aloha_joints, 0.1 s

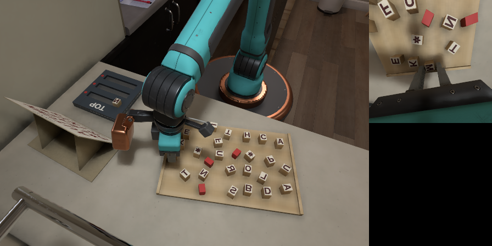R joints 22 14 98 0 68 62, 726 -263 817, 0 1 -100, 99 11 0, 30. Camera 1045 -190 1363, -61 -8 -79, -15 99 2
[0.377, 0.243, 1.709, 0.006, 1.190, 1.077, 0.27]

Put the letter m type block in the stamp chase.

[0.377, 0.245, 1.715, 0.006, 1.181, 1.077, 0.27]
